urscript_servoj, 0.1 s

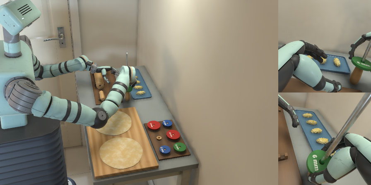R joints 62 14 -36 75 75 -79 45, 558 73 83, -20 30 -93, 83 56 0, 51, tips 13 5 105, 18 68 105, 4 69 105. L joints 12 34 -11 120 45 -50 82, 509 173 88, 36 -76 -53, -93 -34 -14, 58, tips 13 -4 105, 18 -74 105, 3 -75 106. Torso joints 261. Base. Camera 140 -1233 979, 29 78 -56, 94 -33 3
servoj([1.0832, 0.2524, -0.6286, 1.3050, 1.3124, -1.3863, 0.7936]) # right
rq_move(94) # right
set_thumb([0.013, 0.005, 0.105]) # right
set_index([0.018, 0.068, 0.105]) # right
set_middle([0.004, 0.069, 0.105]) # right
servoj([0.2091, 0.5958, -0.1897, 2.0864, 0.7811, -0.8808, 1.4327]) # left
rq_move(71) # left
set_thumb([0.013, -0.004, 0.105]) # left
set_index([0.018, -0.074, 0.105]) # left
set_middle([0.003, -0.075, 0.106]) # left
set_torso([0.261])
set_base([0.000, 0.000, 0.0000])

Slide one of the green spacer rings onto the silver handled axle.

rq_move(142) # right
set_thumb([0.014, 0.020, 0.104]) # right
set_index([0.017, 0.060, 0.104]) # right
set_middle([0.003, 0.063, 0.104]) # right
servoj([0.1811, 0.7550, -0.1704, 2.1337, 0.8690, -0.8875, 1.3598]) # left
set_thumb([0.013, -0.003, 0.104]) # left
set_index([0.017, -0.074, 0.105]) # left
